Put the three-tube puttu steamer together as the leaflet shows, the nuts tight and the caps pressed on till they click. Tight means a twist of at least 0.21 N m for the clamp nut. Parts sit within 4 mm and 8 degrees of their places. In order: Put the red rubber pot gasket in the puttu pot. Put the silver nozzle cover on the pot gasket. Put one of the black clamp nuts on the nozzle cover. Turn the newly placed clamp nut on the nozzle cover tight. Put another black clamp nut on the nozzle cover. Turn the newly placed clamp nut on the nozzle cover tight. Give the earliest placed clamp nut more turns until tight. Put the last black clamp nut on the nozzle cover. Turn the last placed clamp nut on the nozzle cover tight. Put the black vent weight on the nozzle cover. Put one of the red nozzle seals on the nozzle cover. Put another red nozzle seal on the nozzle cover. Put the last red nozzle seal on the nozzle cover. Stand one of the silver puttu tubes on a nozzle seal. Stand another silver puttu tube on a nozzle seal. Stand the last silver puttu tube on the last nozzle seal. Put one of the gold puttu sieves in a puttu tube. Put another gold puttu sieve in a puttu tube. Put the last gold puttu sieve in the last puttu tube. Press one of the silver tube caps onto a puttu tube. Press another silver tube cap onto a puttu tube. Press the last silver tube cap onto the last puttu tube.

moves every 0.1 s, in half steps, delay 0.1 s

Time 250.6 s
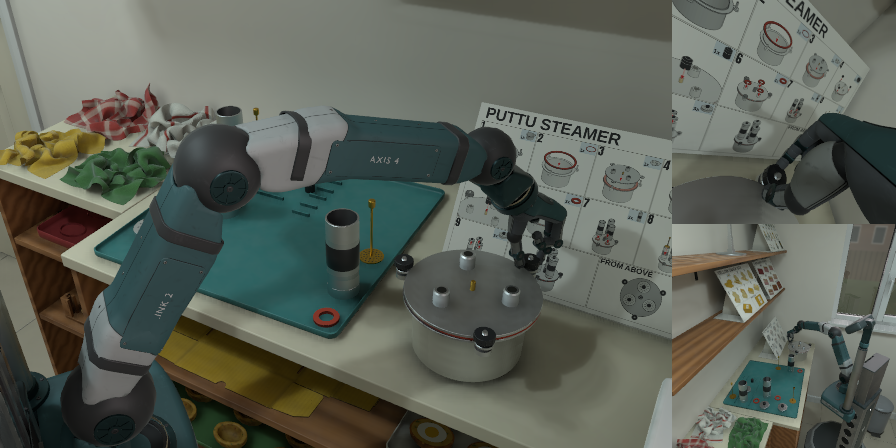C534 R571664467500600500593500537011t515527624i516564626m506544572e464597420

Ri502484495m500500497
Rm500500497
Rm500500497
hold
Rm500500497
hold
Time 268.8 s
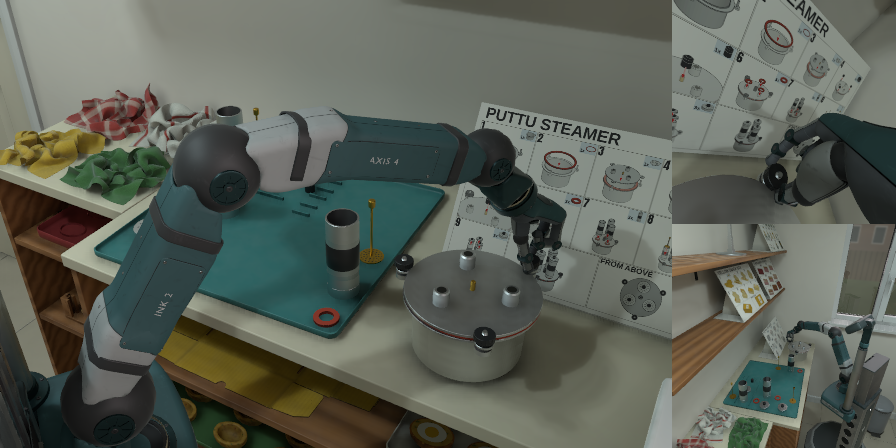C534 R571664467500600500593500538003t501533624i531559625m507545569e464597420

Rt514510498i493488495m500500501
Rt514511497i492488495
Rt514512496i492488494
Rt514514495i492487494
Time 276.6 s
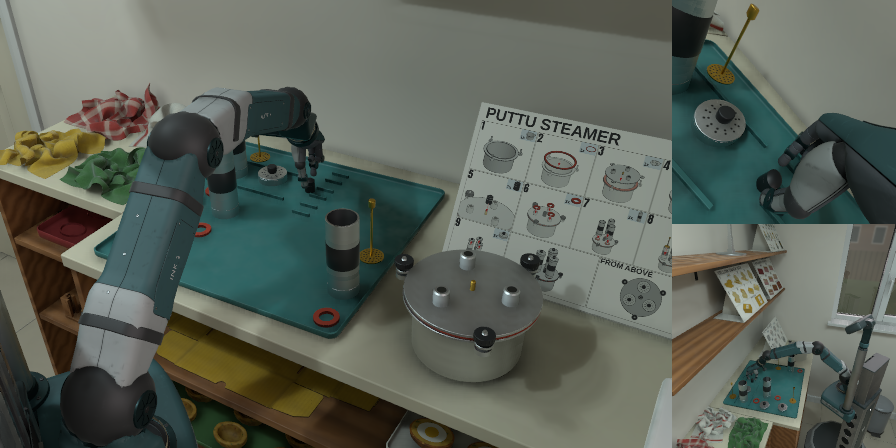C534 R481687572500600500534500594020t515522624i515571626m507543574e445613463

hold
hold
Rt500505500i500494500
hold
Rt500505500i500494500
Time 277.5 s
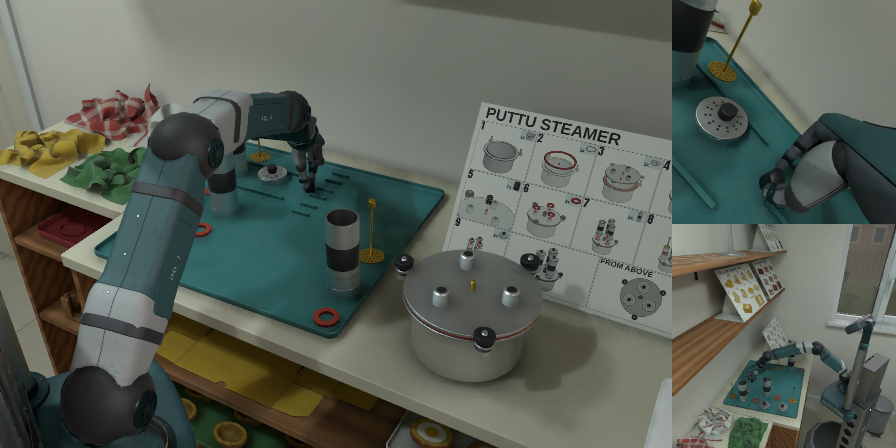C534 R481688572500600500534500594009t515529625i515563626m507543574e445613463

Rt501505498i501493497m500500499
Rt501510497i501490496m500500497
Rt501511497i502490497
R502488499m500500497
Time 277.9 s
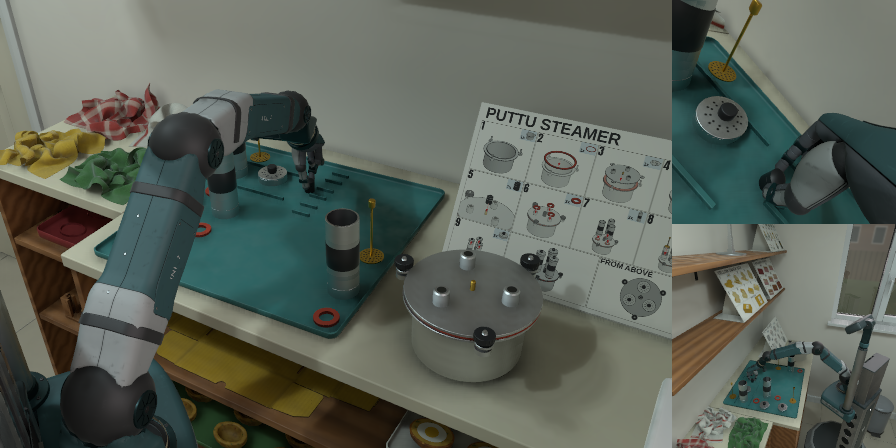C534 R481688572500600500534500594008t515529624i516561625m507544572e445613463

R502468499m500500497
R500442497m500500497
R502420496m500500497
R511412479498504501500
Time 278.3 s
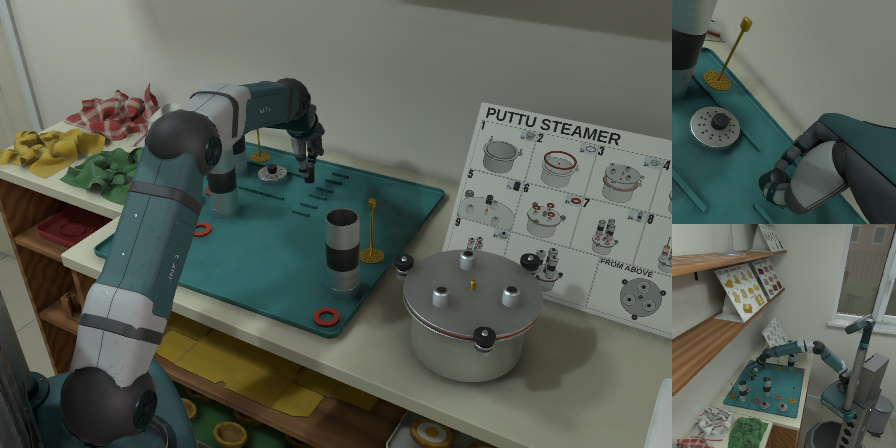C534 R481682572500600501534499594008t515529624i516561625m507544569e445611462

R526414453500508500500m500500497
R538428432500510500500
R545444418500512500500m500500497
R551460413498514501500
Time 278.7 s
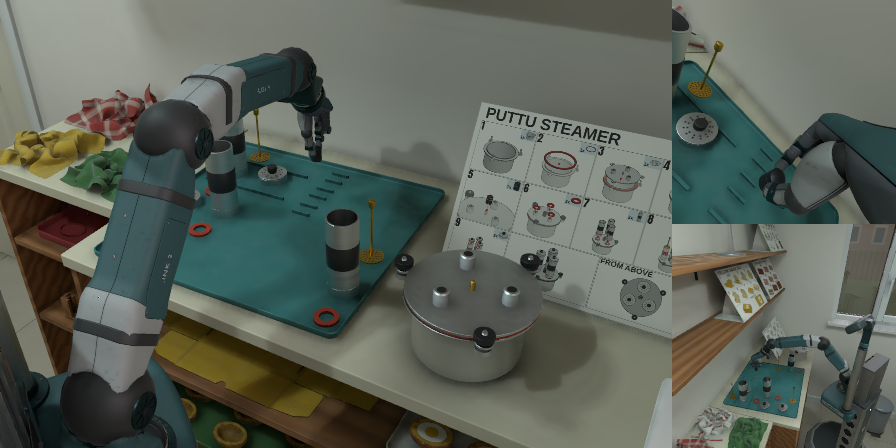C534 R487664561500600501540499592008t515529624i516561625m507544565e444604454

R553466408498514501500
R553470406499514498500m500501499
R553472406499516498500
R554474404498518501500
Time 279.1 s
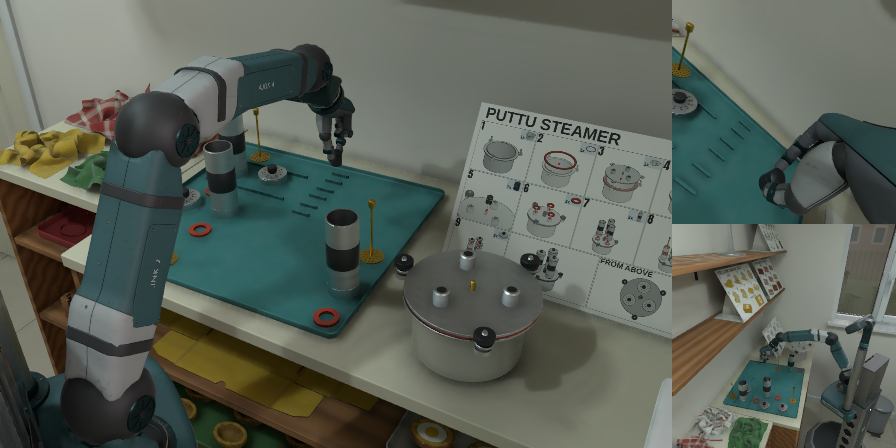C534 R497657542500600501549499587008t515529624i516561625m507544563e443595440

R557476404498518501500
R557478404497518500500
R557480402497518500500
R557484402500520500500
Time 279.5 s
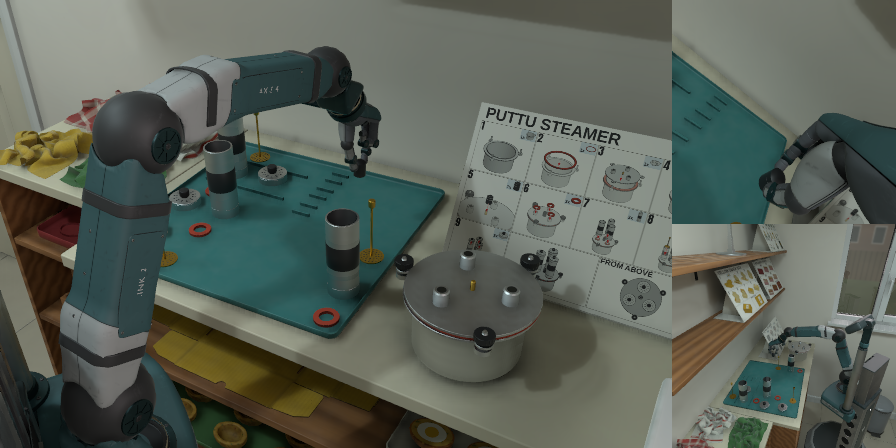C534 R508652523500600500560500580008t515529624i516561625m507545563e441590428

R557486402500522500500
R557490402498522501500
R559492400497522500500t502510498
R559494400499522498500
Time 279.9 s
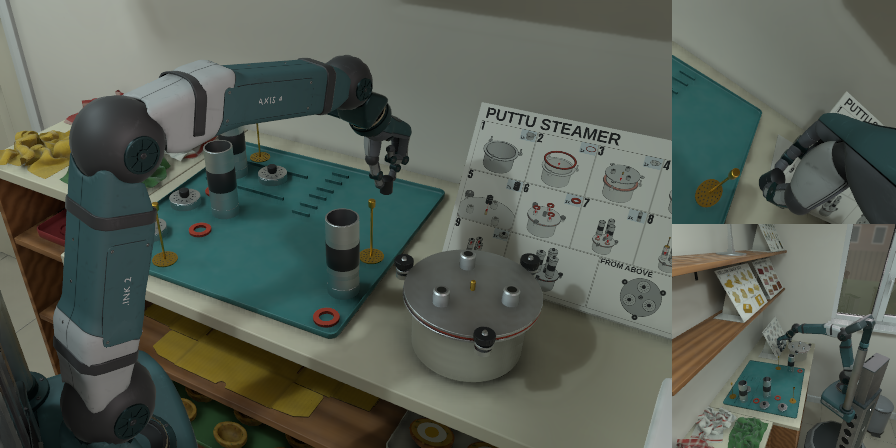C534 R519649503499600501572500570008t515529624i516561625m507545563e439587419

R559496400499522498500
R559500400498524501500
R559502398498524501500
R559502398499524498500
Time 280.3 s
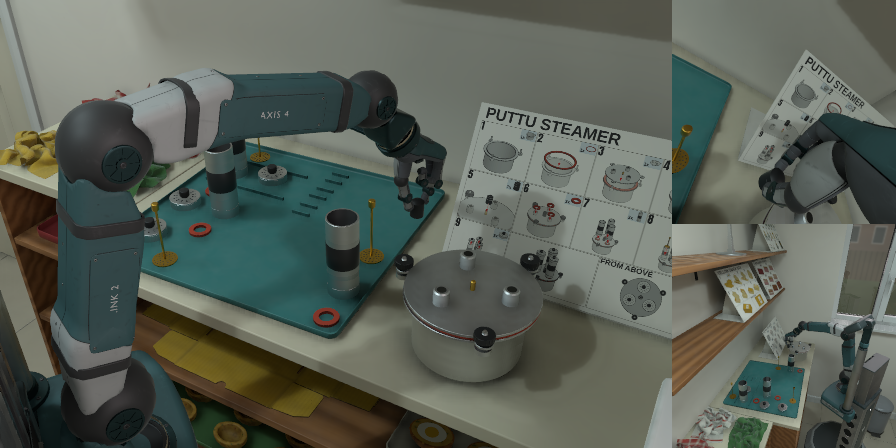C534 R530649483499600501582500557008t516529624i516561625m507545563e437586413

R559504398499524498500
R558508399499524498500
R557510402498522501500
R546516419498518501500
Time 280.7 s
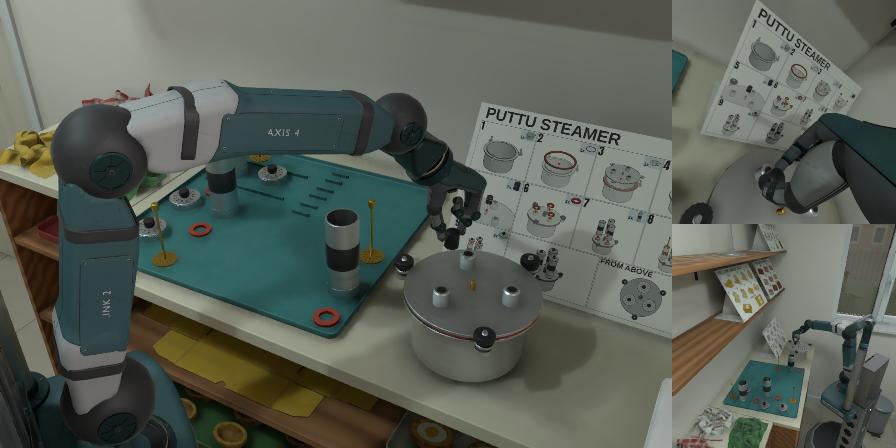C534 R541650463500600501591500542008t516529624i516561625m507545563e437586410

R532528445499512498500
R516528470499506498500
R507514486
hold
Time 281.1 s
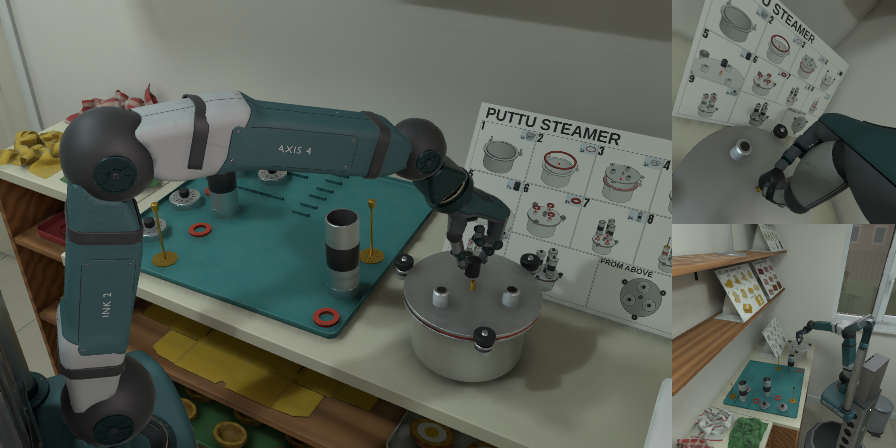C534 R546655454500600500594500535008t516529624i516561625m507545563e439586410

hold
hold
R503506497
R505510496
R503514497
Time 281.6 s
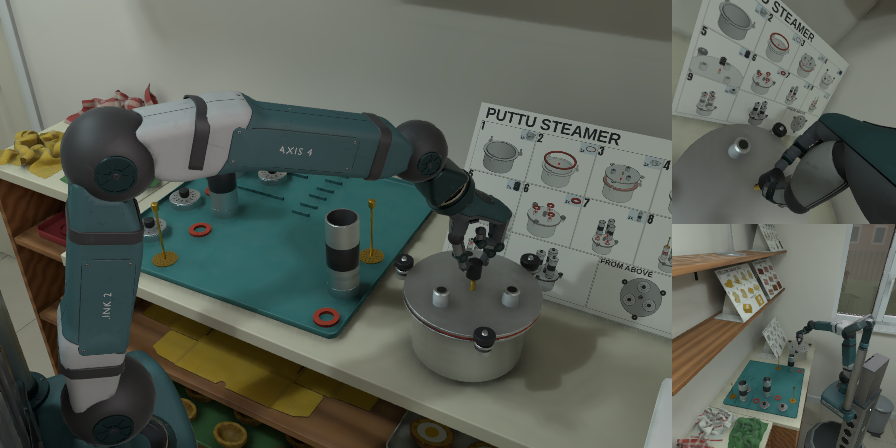C534 R547655454500600500594500535008t516529624i516561625m507545563e439586410

R500514500
R500510500
hold
R500500500
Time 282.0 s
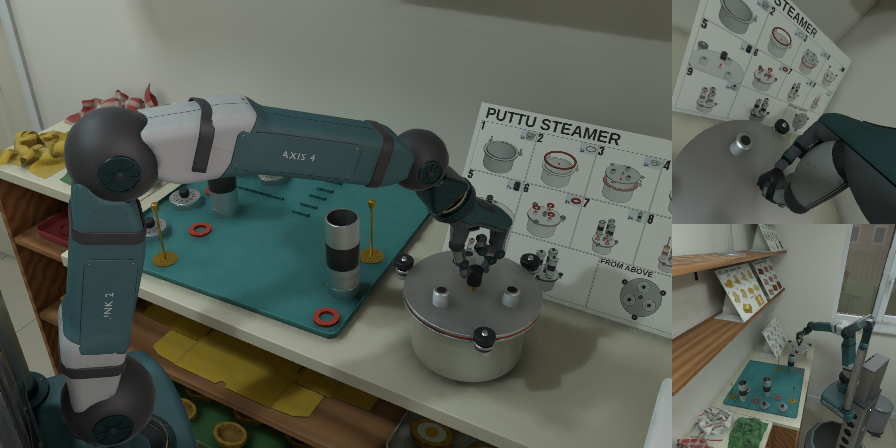C534 R547658453500600500594500535008t516529624i516561625m507545563e440587410

hold
hold
R500504500
R500508500
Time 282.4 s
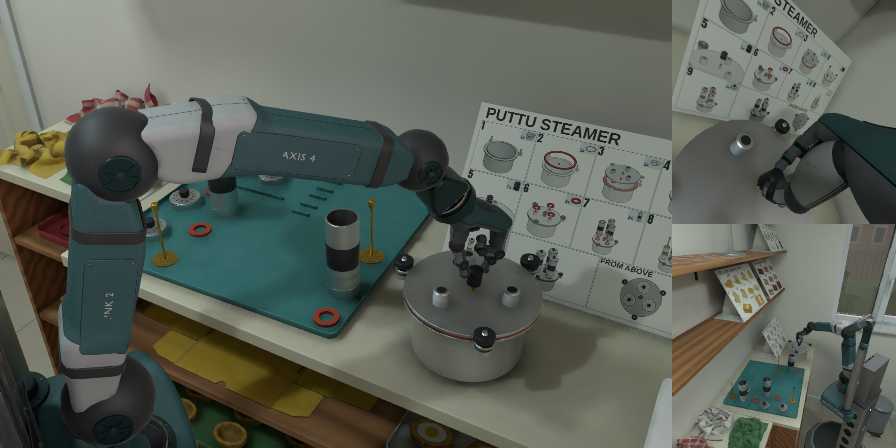C534 R547658453500600500594500535008t516529624i516561625m507545563e440587410

R500512500
R500512500
R500510500
hold
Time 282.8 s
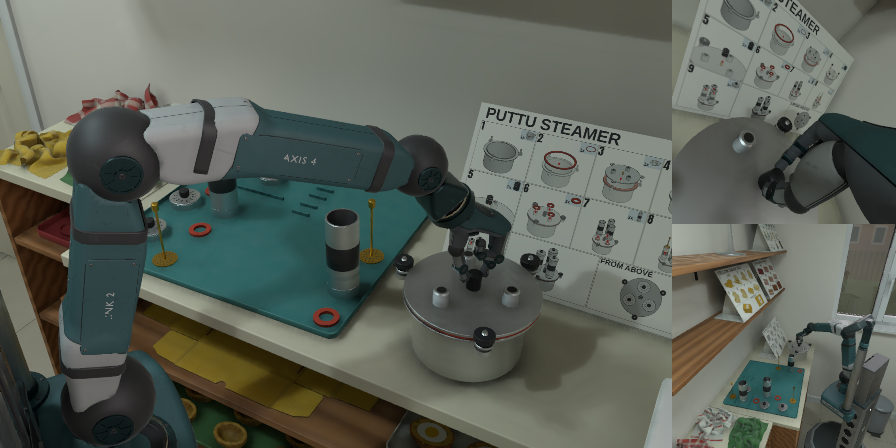C534 R547660453500600500594500535008t516529624i516561625m507545563e441587410

R500502500
hold
hold
R500500500501502502500t500507498i500494498
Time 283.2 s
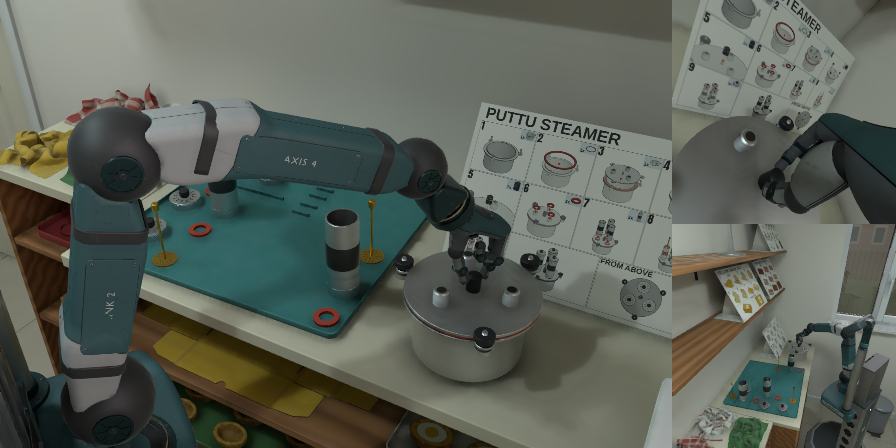C534 R547661453500600500594500535008t516529624i516561625m507545563e441587410

Rt500502500i500499500
R500500500500500500500t500498500i500501500
Rt500496500i500503500
Rt500495500i500507500m500500501
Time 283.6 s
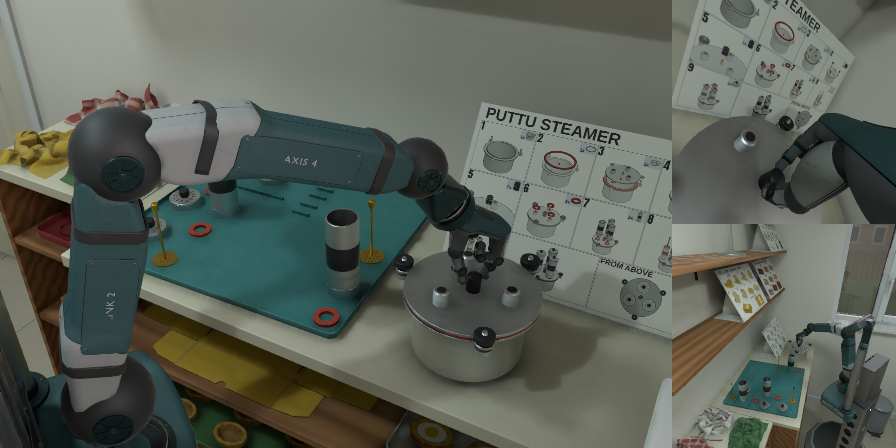C534 R547661454499600500594501534011t516528624i516563626m507545563e441587410

Rt500495500m500500502
Rt499499500m500498507
Rm499498508
R500496500m499499507
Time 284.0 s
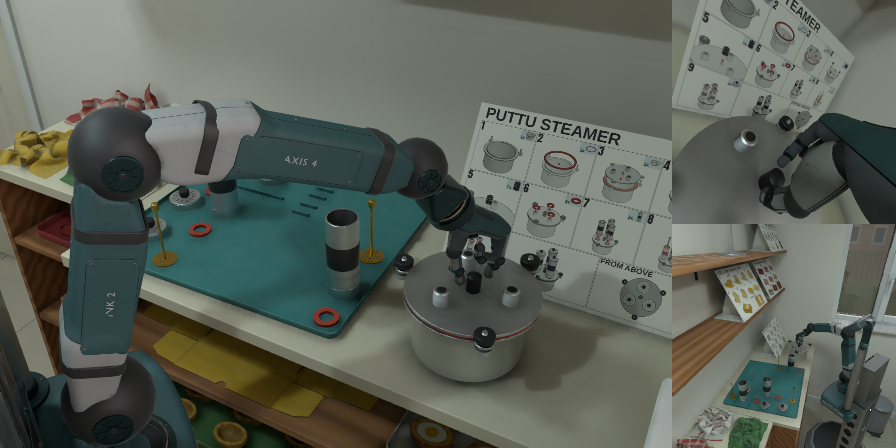C534 R547661454499600500594500534018t516523624i516569626m507544566e441587410

R500484500m500501504
R500472500m500501502
R500468500m500501502
R500474500m500500501
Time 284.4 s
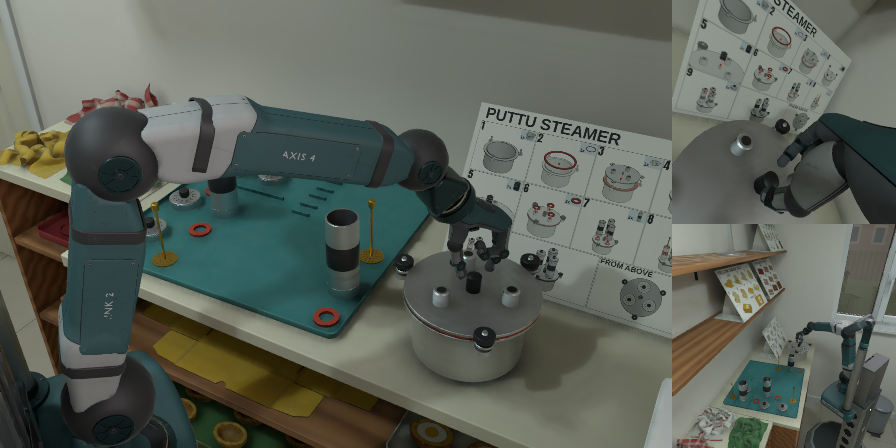C534 R547657454500600500594500534017t515524624i516570626m506543573e440587410

R500486500
R502494499
hold
R500500500
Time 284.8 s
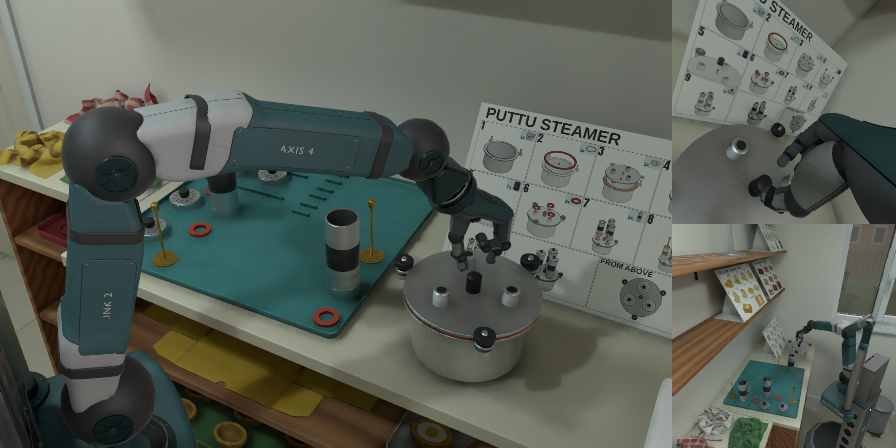C534 R547654454500600500594500534017t515524624i516570626m506543574e440586410

hold
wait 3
R480496517500494500500t500492500i500508500
R458492537500490500500t500481500i500519500
R438488554500484500500
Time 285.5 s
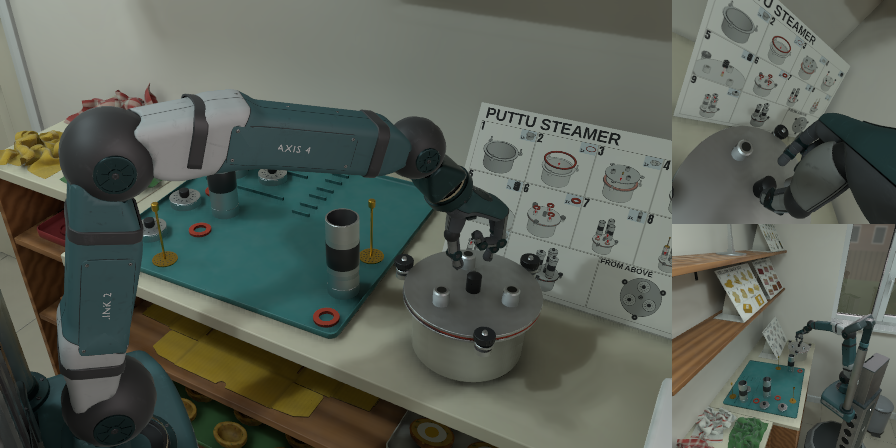C534 R544654456500600500593500537024t515520624i516574626m506543574e439586410

R428484566500480500500
R423482573500478500500
R420482576501476502500
R419482577501476502500
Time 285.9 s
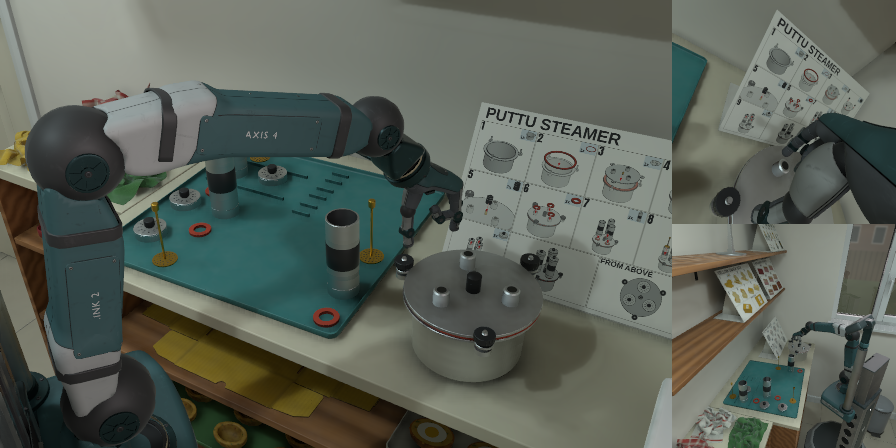C534 R530651469500600500587500550045t515506624i516588626m506543574e431585408

R417484578501476502500
R414484578501474502500
R414486578501474502500
R416486580501474502500
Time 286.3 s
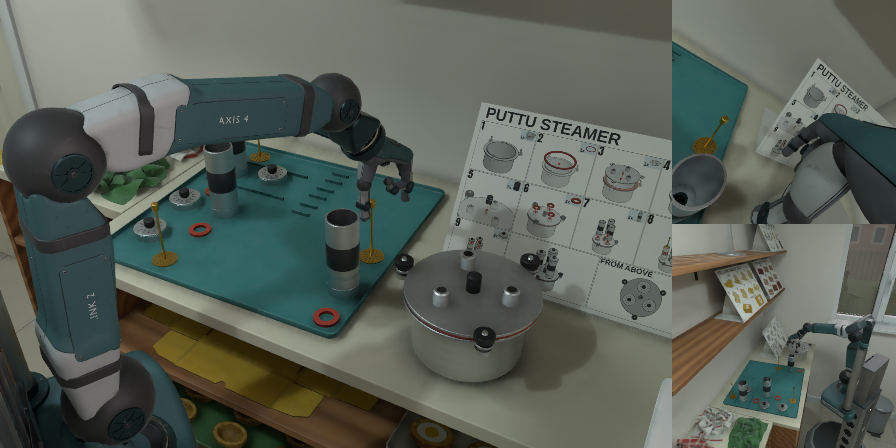C534 R515648482500600500578500563046t515505624i516588626m506543574e427585406

R416490580501474502500
R414492581501474502500
R413494579501474502500
R413498579501474502500
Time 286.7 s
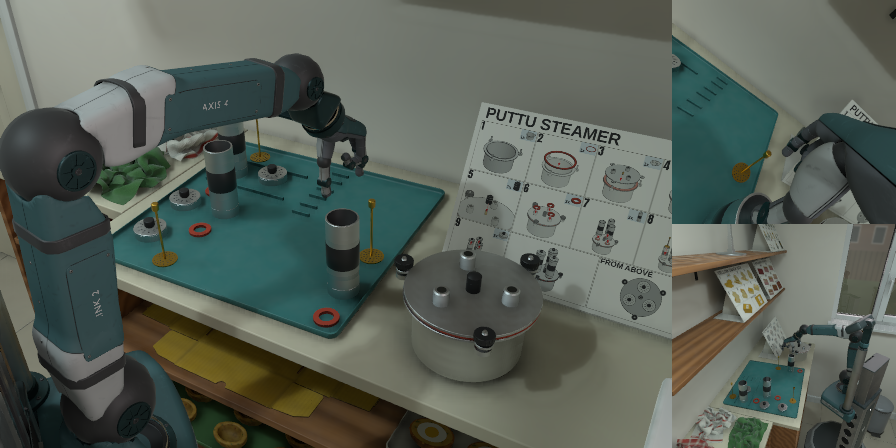C534 R497645499500600500563500578046t515505624i516588626m506543574e426585406

R413500579501474502500
R411502581501474502500
R411504578501474502500
R411506578501476502500
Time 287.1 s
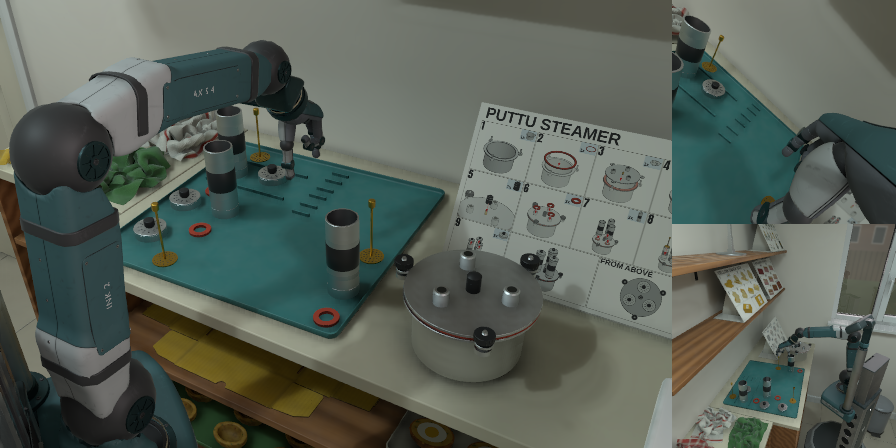C534 R480645514500600500548500588046t515505624i516588626m506543574e427585409

R411510578501476502500
R414512578501478502500
R413512577501478502500
R413512577501480502500
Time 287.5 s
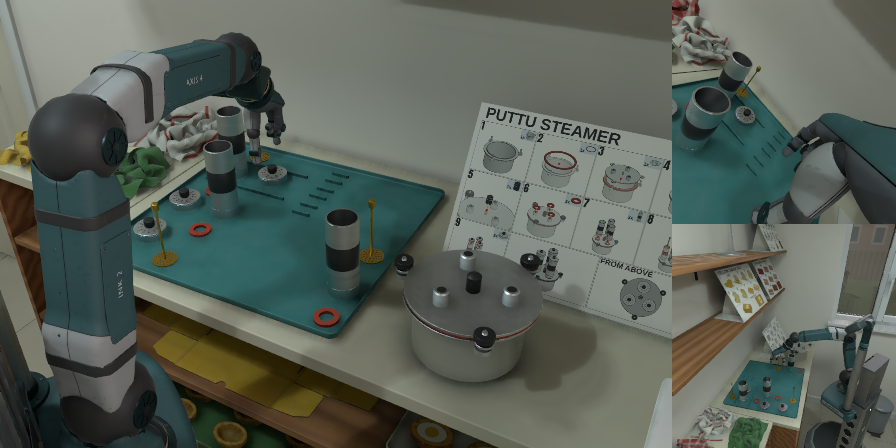C534 R465647528500600500534500594046t515505624i516588626m506543574e429586417

R413512577501480502500
R416514574501480502500
R419512568501482502500
R433510557501486502500
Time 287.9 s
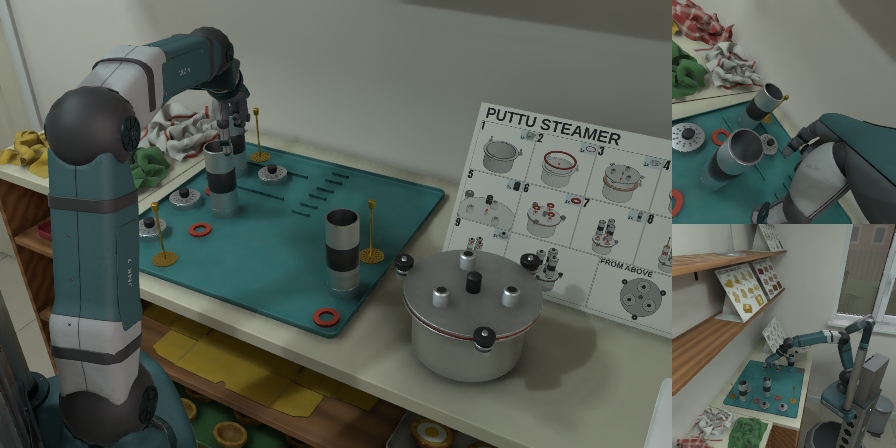C534 R447650545500600500518500598046t515505624i516588626m506543574e429588428

R451508541501490502500
R472504522
hold
hold
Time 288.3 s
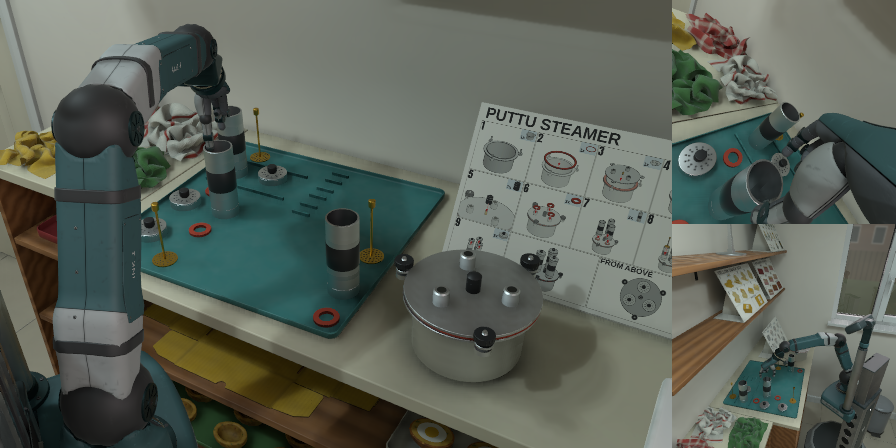C534 R439651552500600500513500599046t515505624i516588626m506543574e428591435

hold
R498518501
R501536502
R501544502
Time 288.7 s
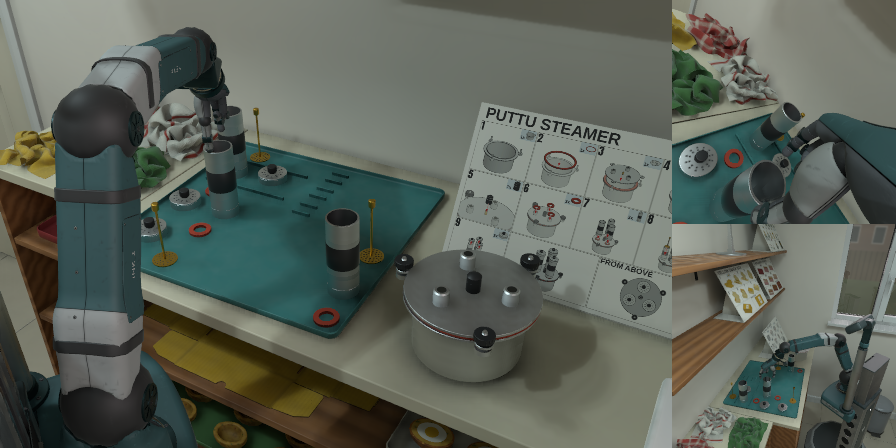C534 R438653552500600500513500599046t515505624i516588626m506543574e428591436

R500538500
R499522498
hold
hold
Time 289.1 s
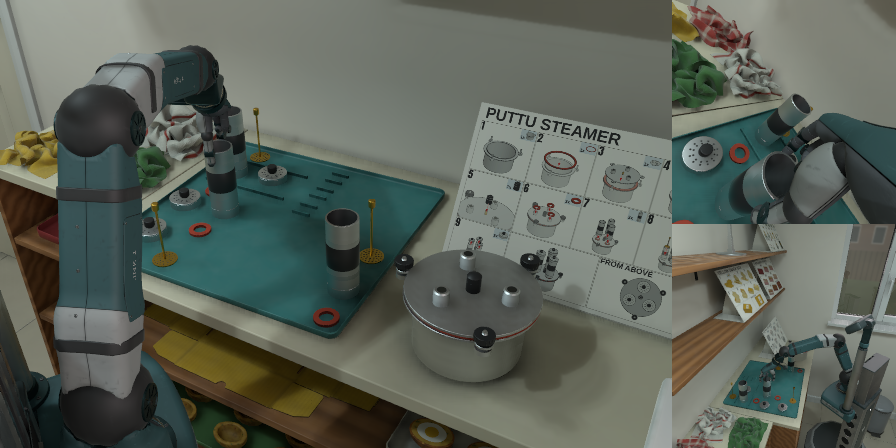C534 R438660552500600500513500599046t515505624i516588626m506543574e428592437

hold
hold
hold
R503500500
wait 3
Rt500505500i500496500
hold
Rt500505500
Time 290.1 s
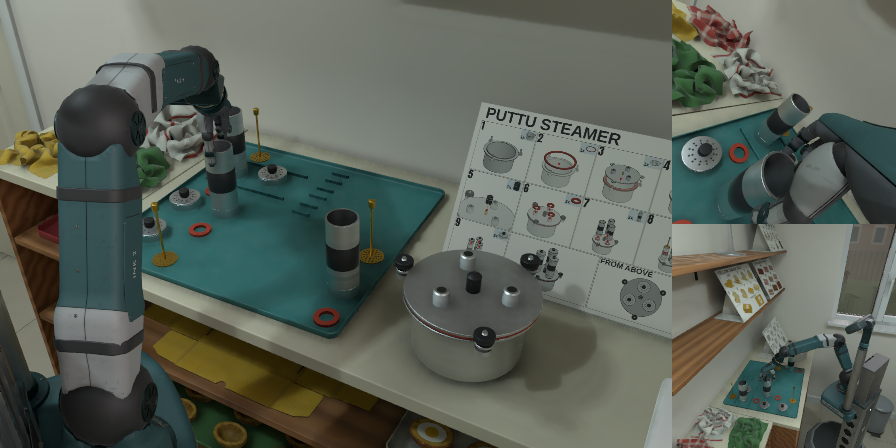C534 R439660552500600500513500599044t515506624i516588626m506543574e428592437

Rt500504500i500496500
Rt500504500
Ri499496500
Rt500503500i500496500
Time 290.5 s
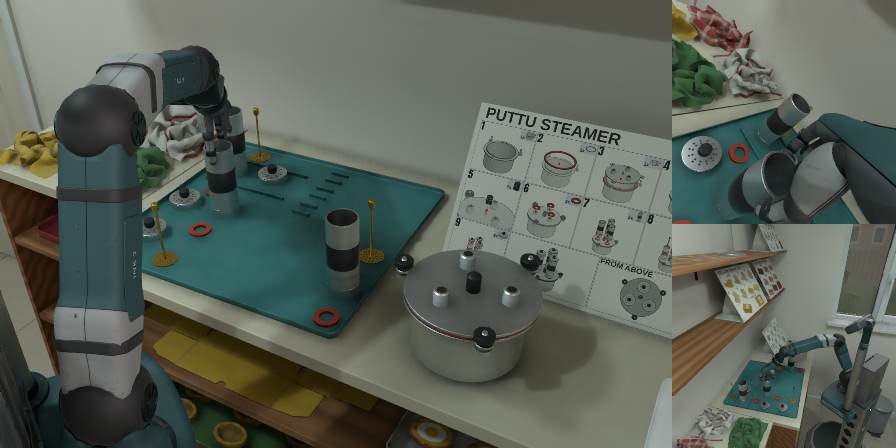C534 R439660552500600500513500599036t515512624i516582626m506543574e428592437

Rt500499500i500495500
Rt500504500
Rt500510499i500492499m500500497
Rt501515498i501489498
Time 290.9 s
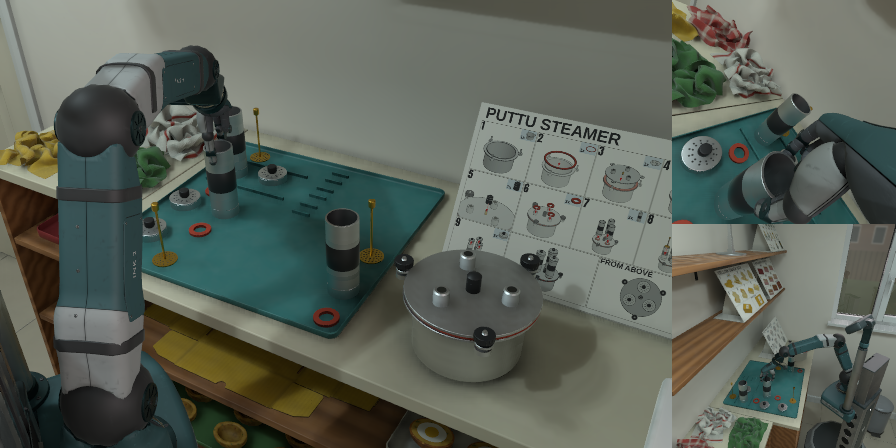C534 R439660552500600500513500599034t515512624i515580626m506543574e428592437

Rm500500497
R508490501500500500500t500515498i501486498m500500497
R525476502500504500500m500500497
R551474503500510500500m500500497
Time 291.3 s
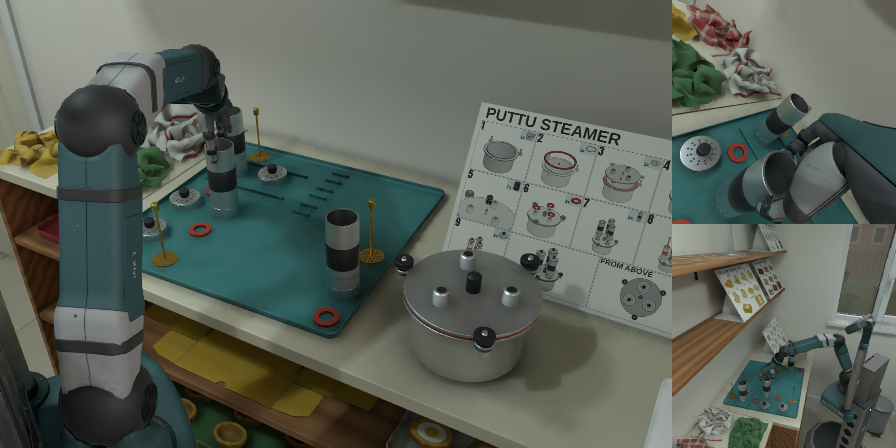C534 R439659553500600500513500599032t516514624i515580625m506543570e428592437

R575486503500514500500
R573504505500514500500m500500497
R549518502
R524518500502504499500m500500497
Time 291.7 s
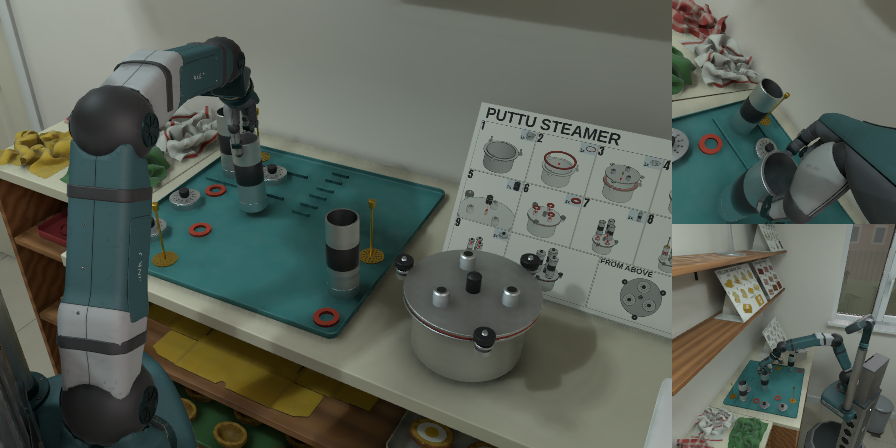C534 R453657554499600500522500598032t515514624i515580625m506544566e431593439

R510510499
hold
Rm500501499
hold
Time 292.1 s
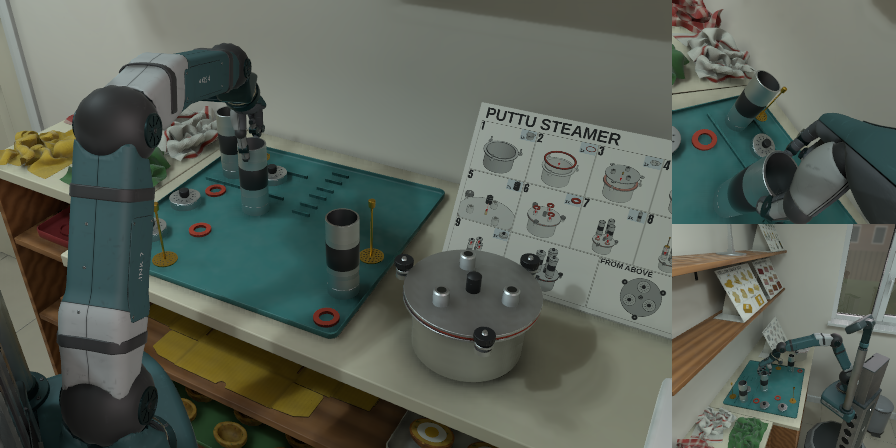C534 R455659554500600500523500597032t515514624i515580625m506544564e432593439

R502500499t501507500i501493500
Rt501500500i500500501m500499501
Rt500498500i500502500
Rt500496500i500504500
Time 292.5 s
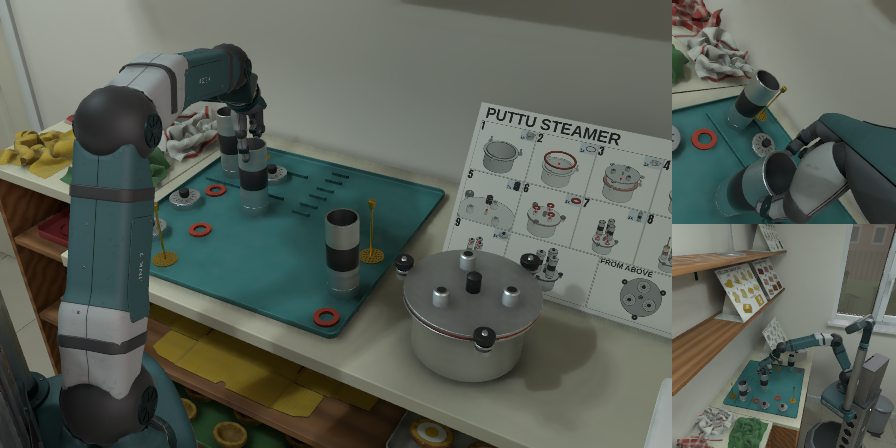C534 R455659554500600500523500597034t515514624i515581626m506544564e432593439

Rt499494500i500505499m500500502
Rm500500506
Rt500497500i500502500m500500506
Rm500500506
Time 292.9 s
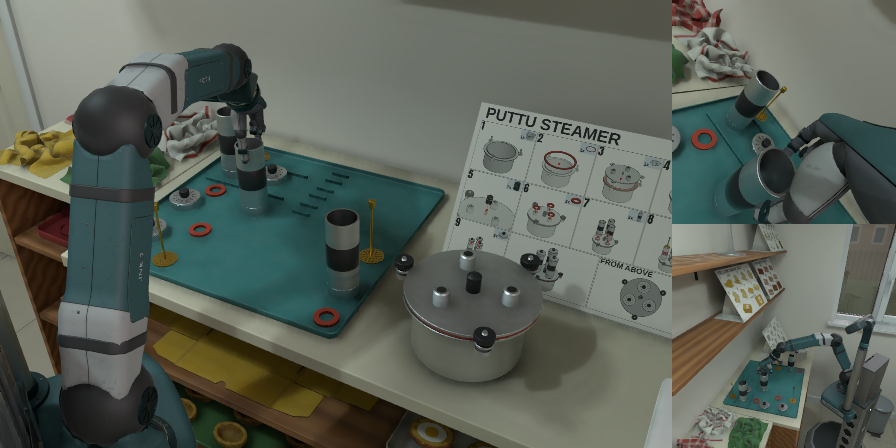C534 R455659554500600501523500597042t515508624i515586625m506543568e432593439

R499492498m500500504
R499476498m500500503
R500464500
R500462500
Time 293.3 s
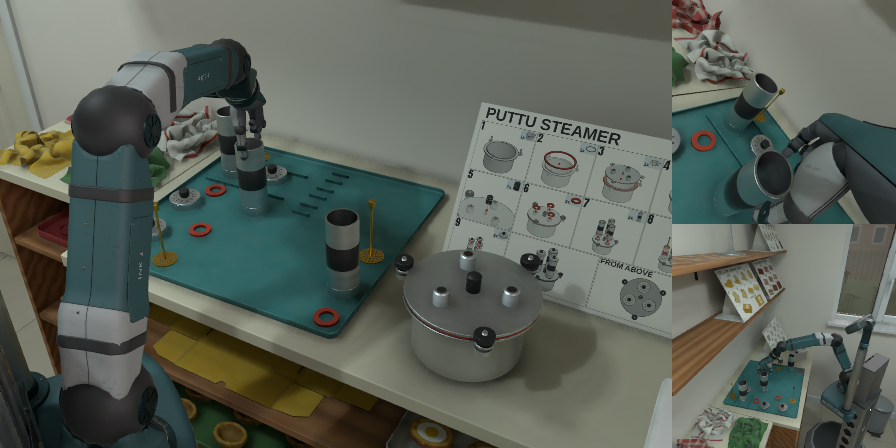C534 R455657553500600500523500597043t515507624i515587626m506543573e432593439

R500472500
hold
hold
hold
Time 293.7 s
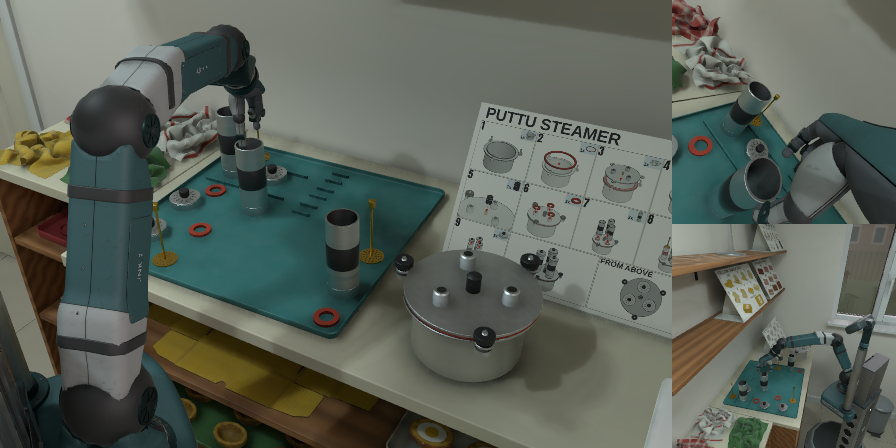C534 R455652553500600500523500597043t515507624i515587626m506543574e432592438

Ri500501500
Rt500496501i500506501
Rt500489500i500512500
Rt500484499i500515498
Rt500486498i500512497
hold
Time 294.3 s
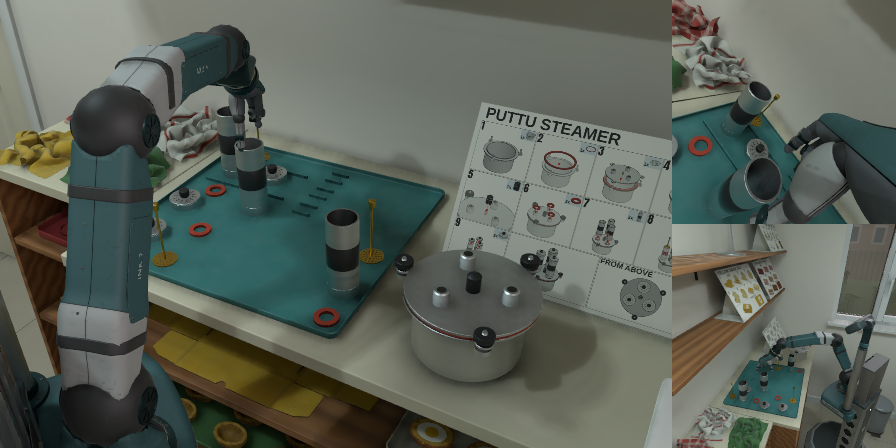C534 R455652553500600500523500597059t515496625i515599625m506543574e432593438

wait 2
Rt500499500
hold
R496498495500502503500t500512501i500488502
R476492481501506507500t500514501i500481497
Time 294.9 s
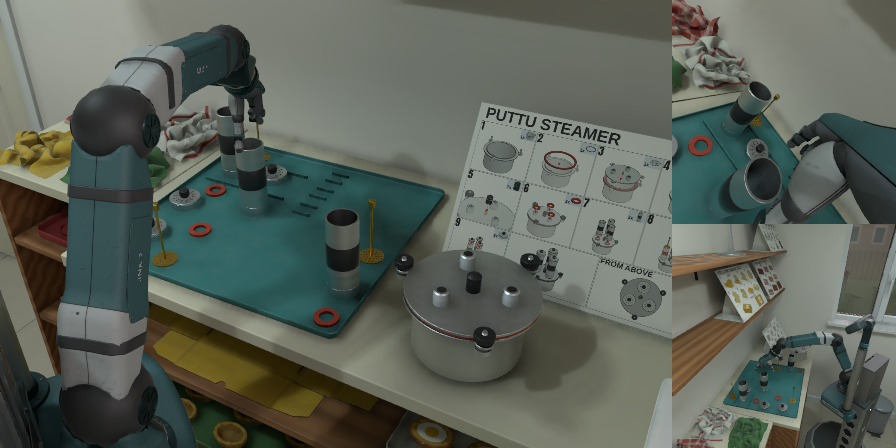C534 R455652554500600500523500597072t515488623i515606623m506543574e432592438

R453488467505510512500t500513500i500483494
R430496450507514517500t500509495i501485483
R419514441509516522500t500511489i500496493
R420542442509516522500t501511484i501497493
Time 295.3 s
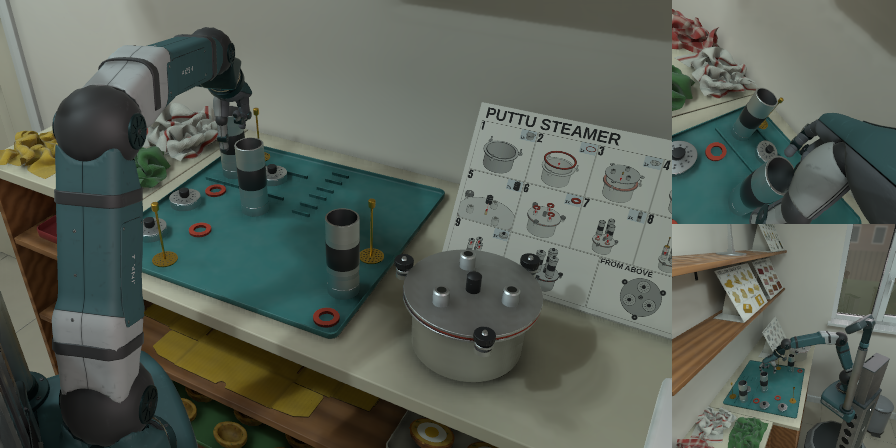C534 R446650547492600504530499596043t515504623i515582616m506543574e429589430

R430568450507512520500t501507494i500498498
R446590462505508514500t499502503i501493495m500500498
R461602473504504510500t499500498i500499498m500500501
R477608486502502506500t499500497i500501500m500500501
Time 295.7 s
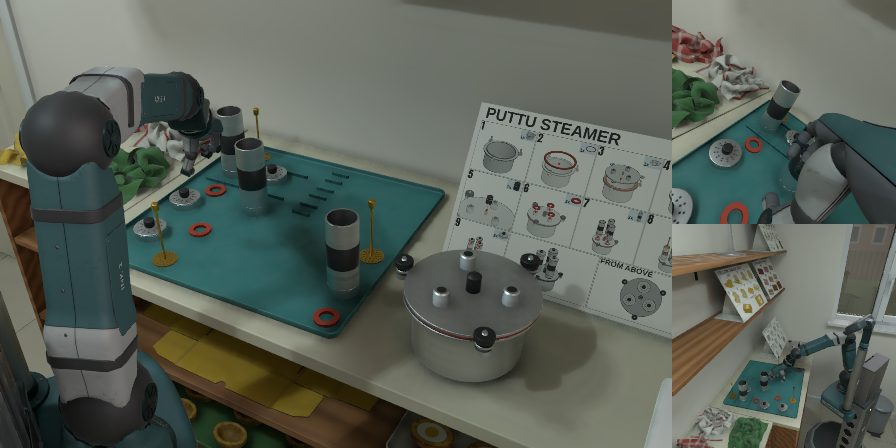C534 R431663537479597511539498592030t516515613i516577609m506543573e426586420

R490604495t500501494i500503500
R496586498t500500496
R499560498
R500530500t500500499
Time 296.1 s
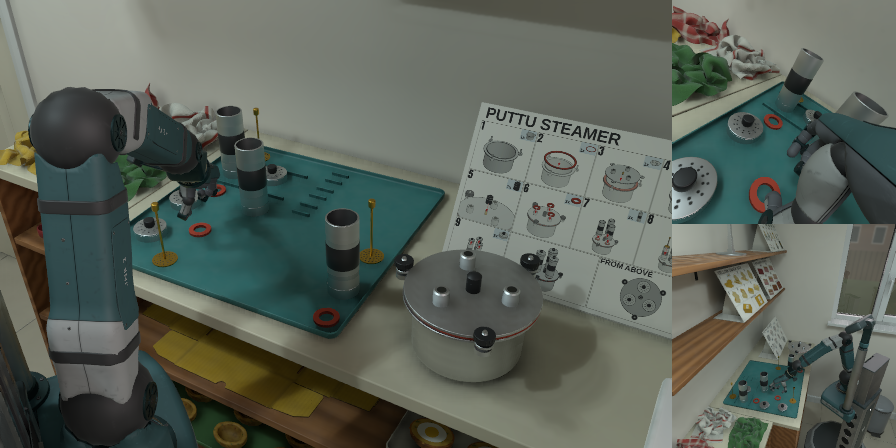C534 R428682535477597512540498592030t515515609i516578608m506543574e426588427

R500510500
hold
hold
R501516502
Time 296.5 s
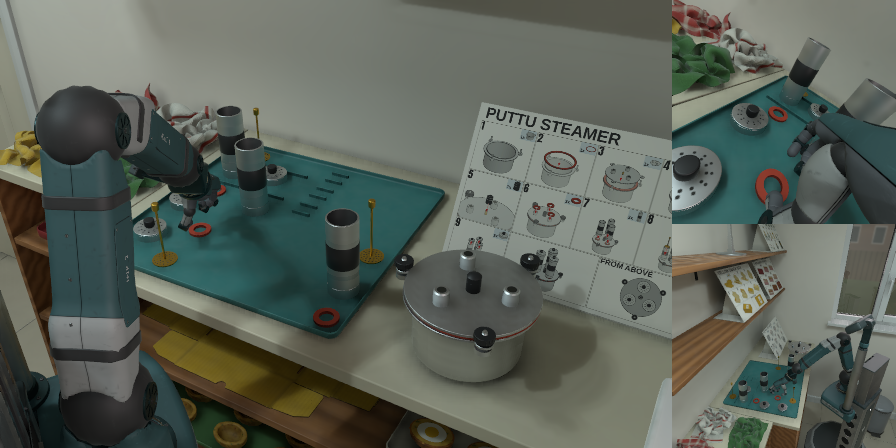C534 R428688535477597512539498592030t516516607i516579608m506543574e426589429

R503534500
R502542499
R500536500
R500522500
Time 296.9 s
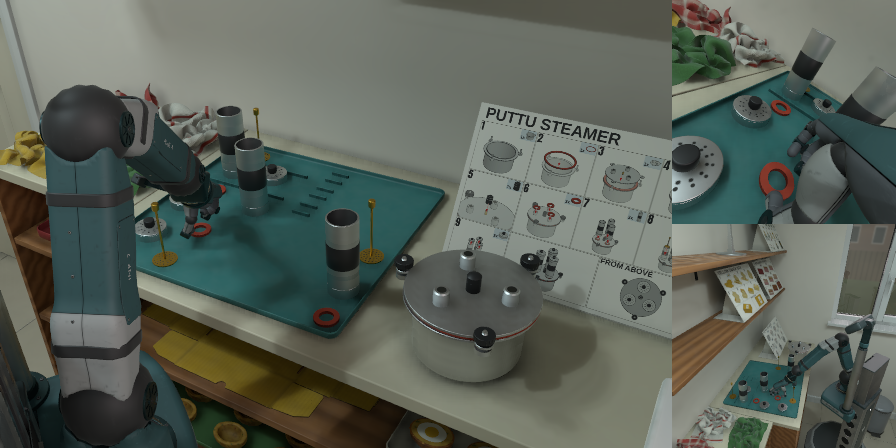C534 R428694535477597512539498592030t516516607i516579608m506543574e426590432

R500508500
hold
hold
Rt501504499i501495500
hold
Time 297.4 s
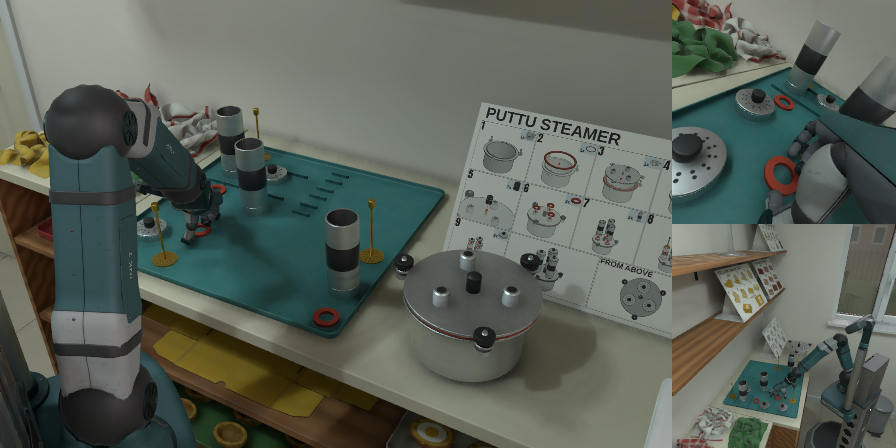C534 R428696535477597512539498592030t516516607i516579608m506543574e426590434

Rt501505500i500495500
Rt500504500i500495500
Rt500503500i500495500
Rt500498500i500499500
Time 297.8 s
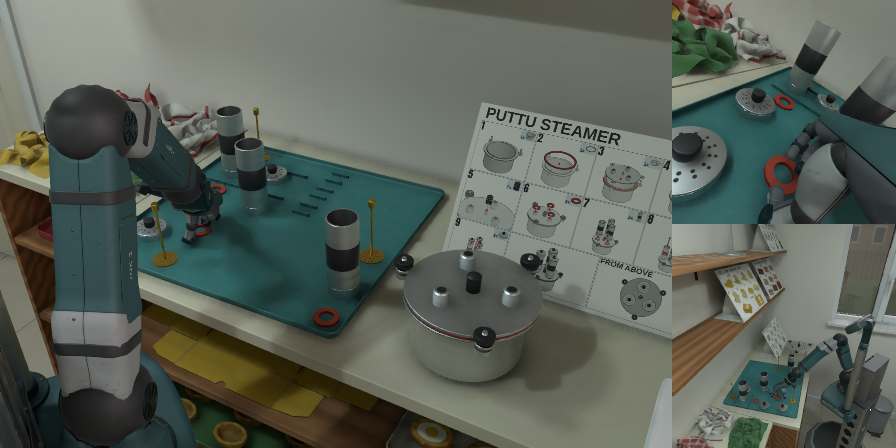C534 R428696535477597512539498592022t517520607i517573608m506543574e426590434

Rt500499500i500500499m500500498
Rt500500499i500499499
Ri500498499m500500497
Rt500501500
Rt500501500
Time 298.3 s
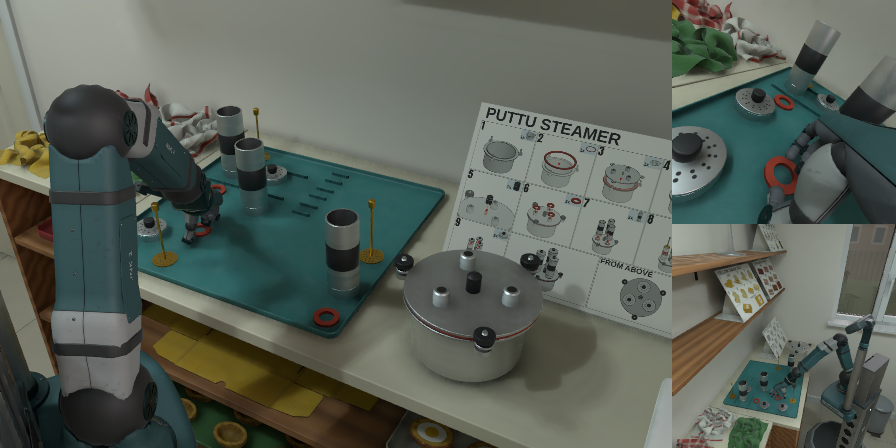C534 R428696535477597512539498592022t516520606i517571607m506543572e426590434

hold
Rt500501500m500500499
Ri500498500
Rt500501500
R500492500
